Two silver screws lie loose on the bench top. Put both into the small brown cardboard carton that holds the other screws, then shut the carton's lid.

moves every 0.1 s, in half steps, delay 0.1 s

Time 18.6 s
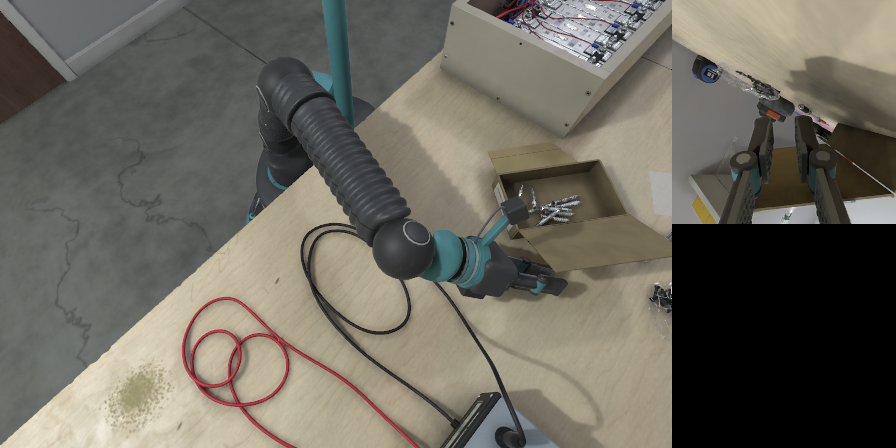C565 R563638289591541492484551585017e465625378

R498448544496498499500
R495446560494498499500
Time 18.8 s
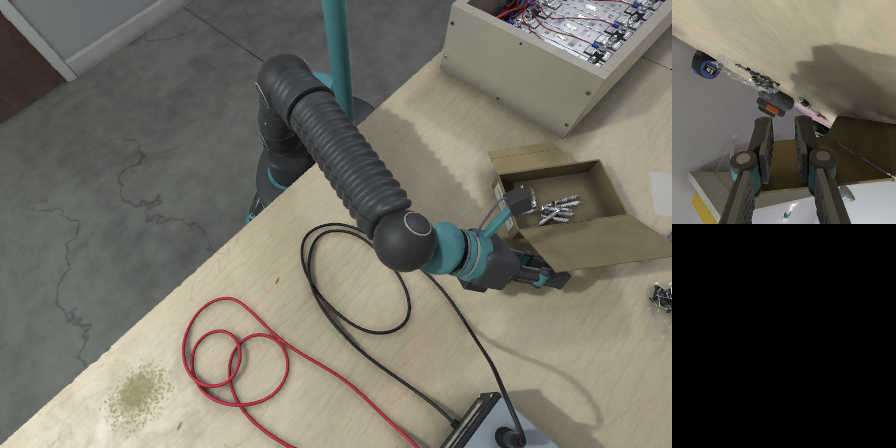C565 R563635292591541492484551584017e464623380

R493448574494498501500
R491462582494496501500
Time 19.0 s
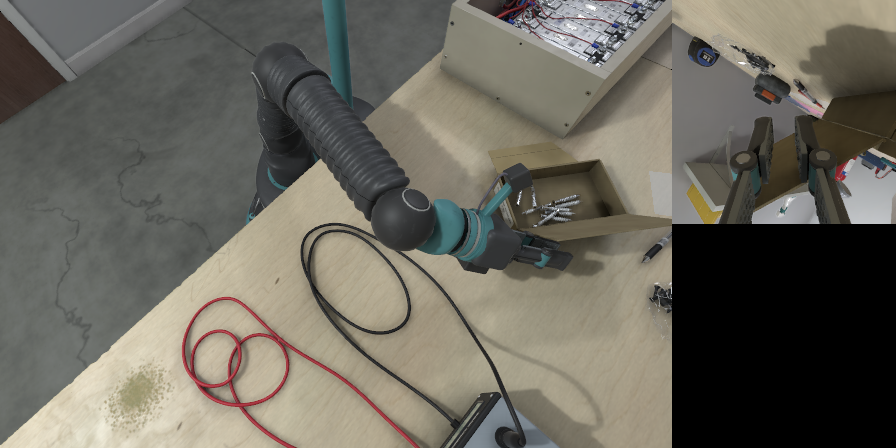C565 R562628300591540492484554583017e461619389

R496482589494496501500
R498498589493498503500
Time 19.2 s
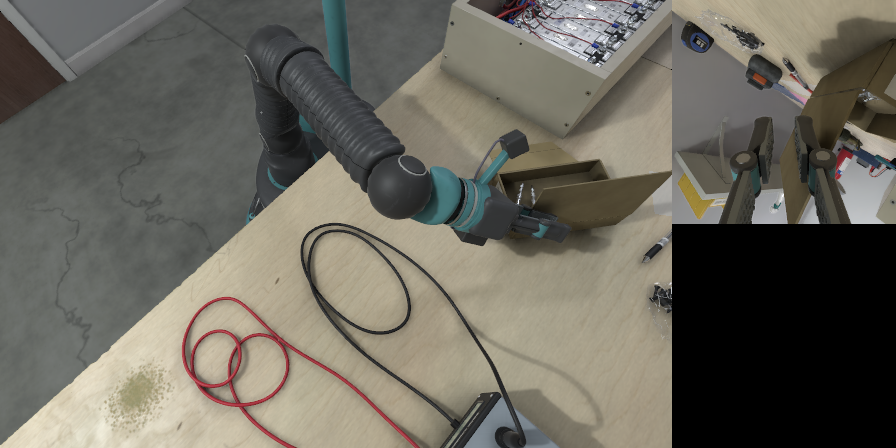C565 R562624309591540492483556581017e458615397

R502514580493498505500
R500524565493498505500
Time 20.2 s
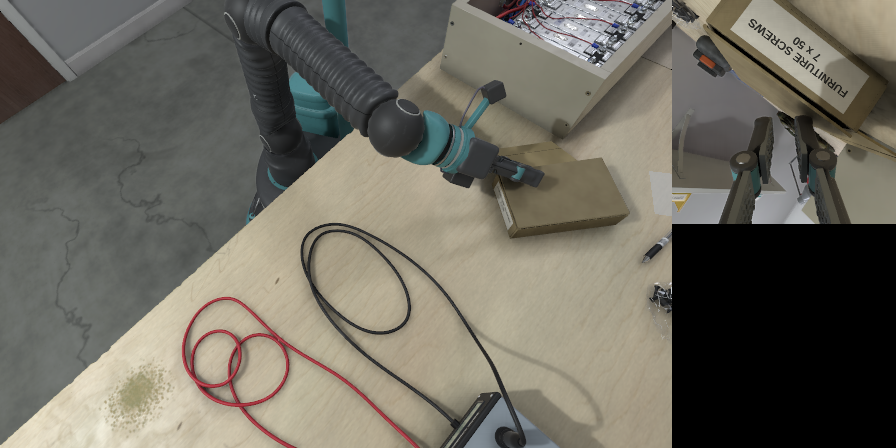C565 R562633330589544490479561577017e450610412

R499508504
hold
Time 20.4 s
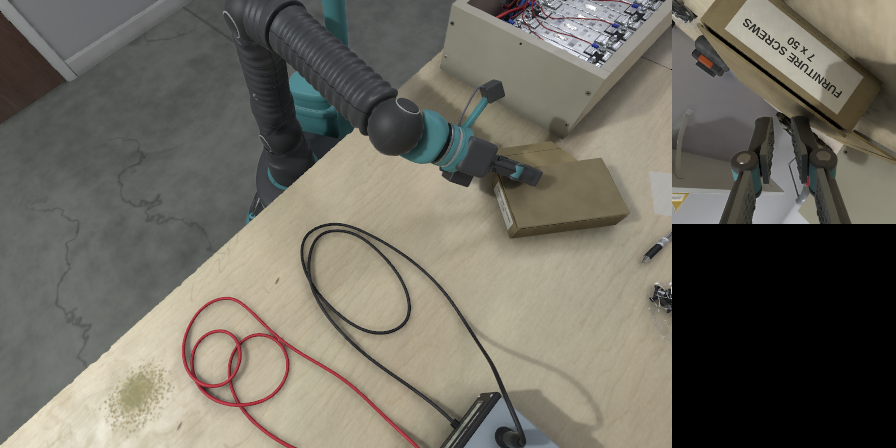C565 R562633331589544490479561576016e450610413

hold
hold
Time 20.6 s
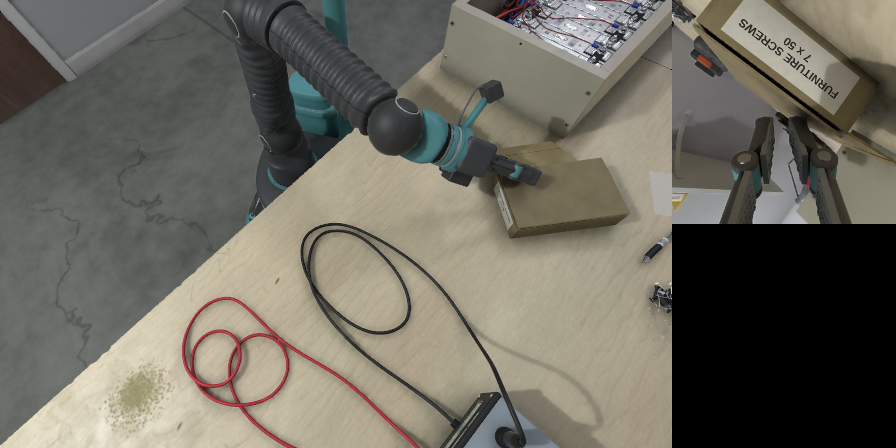C565 R562633331589544490479561576016e450610413

R495478503500500502540
R488452510500500502540
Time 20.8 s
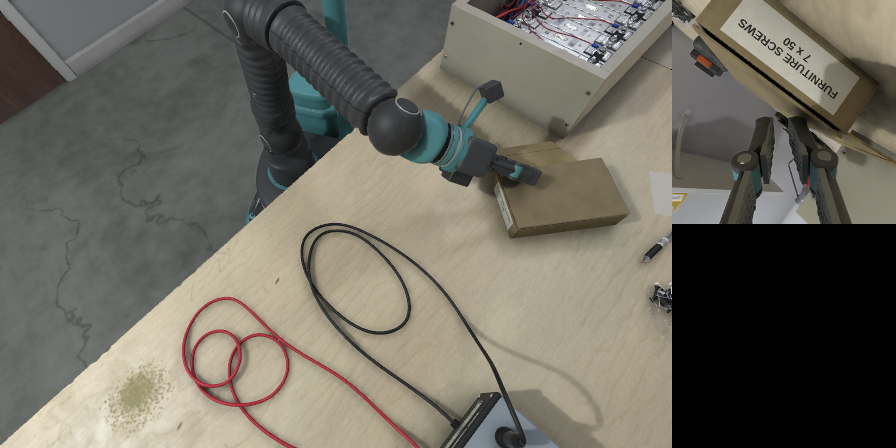C565 R562633331589544490478561576016e450610413

R471432523500500500540
R460434529500500500540
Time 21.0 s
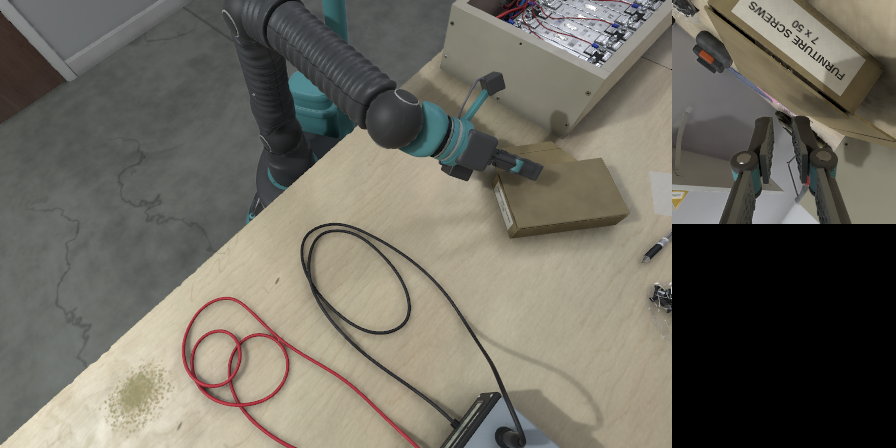C565 R560627333589545490478561576022e448610415

R458448531500500500531
R469472525
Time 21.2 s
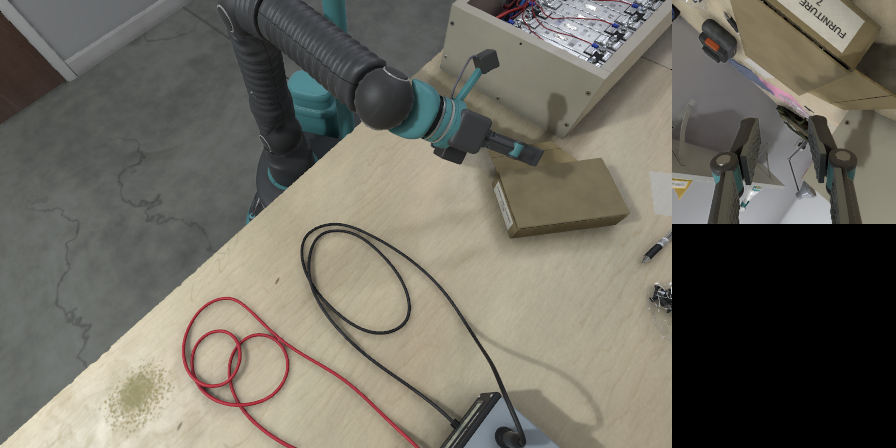C565 R555620336589544490478561576057e445609419

R483488513
R495496505
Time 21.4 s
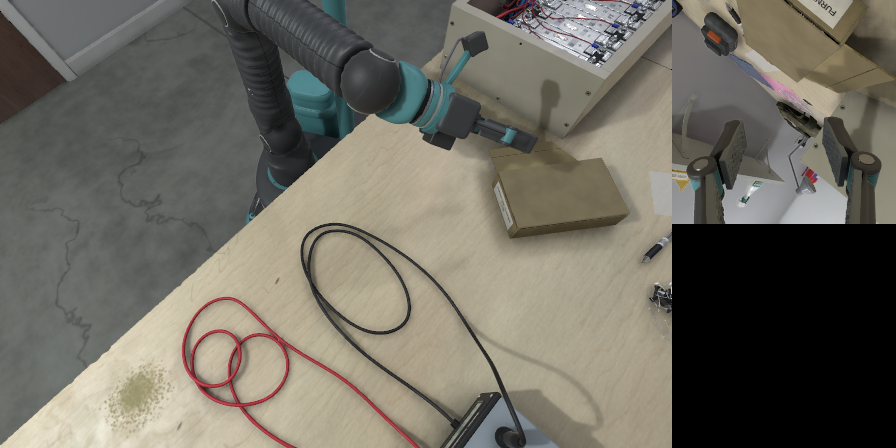C565 R552617339589544490478561576060e443609421

hold
hold
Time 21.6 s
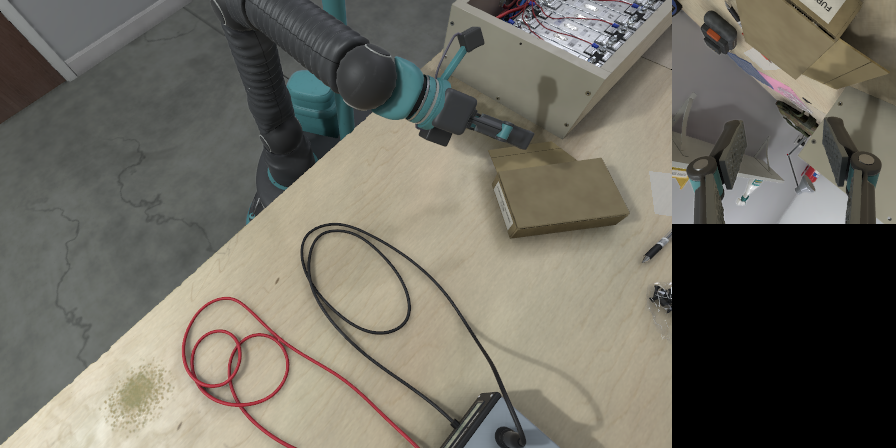C565 R552617339589545490478561576060e443609421

hold
hold
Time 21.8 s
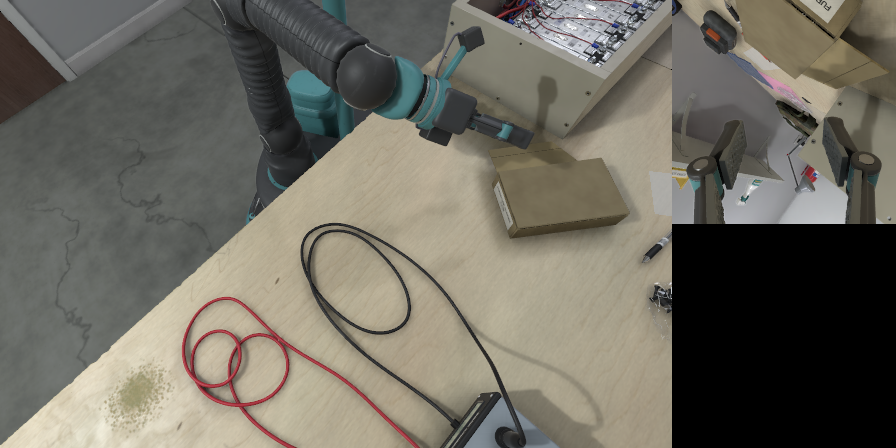C565 R552617339589545490478561576060e443609421

hold
hold
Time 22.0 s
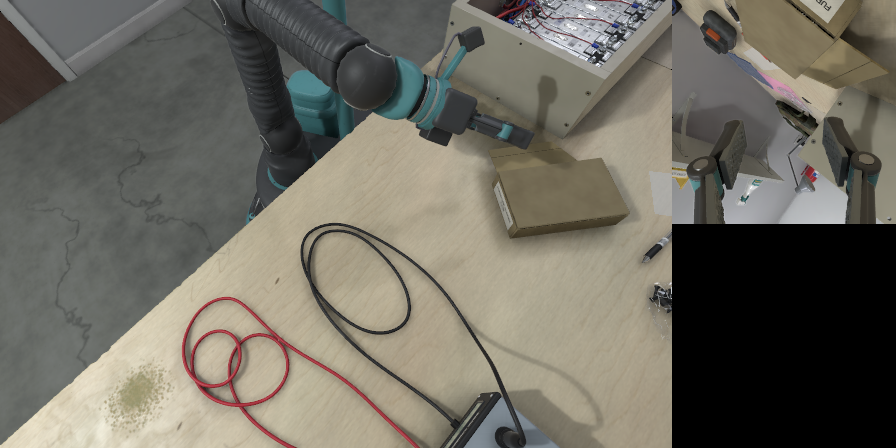C565 R552617339589545490478561576060e443609421

hold
hold
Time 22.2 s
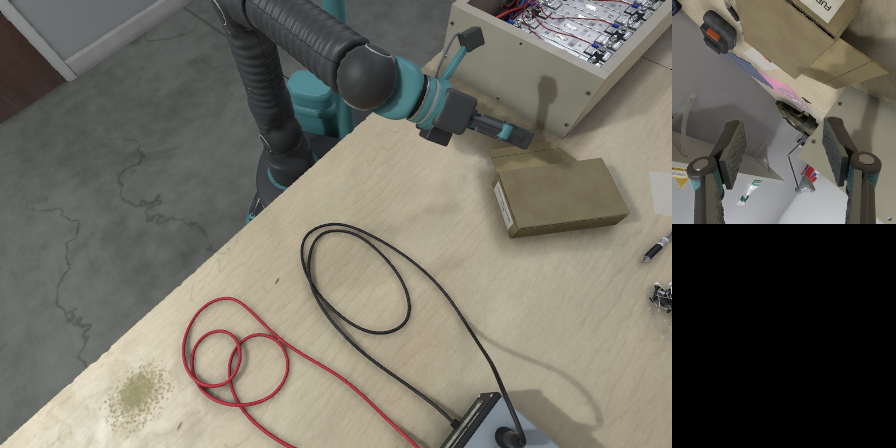C565 R552617339589545490478561576060e443609421

done
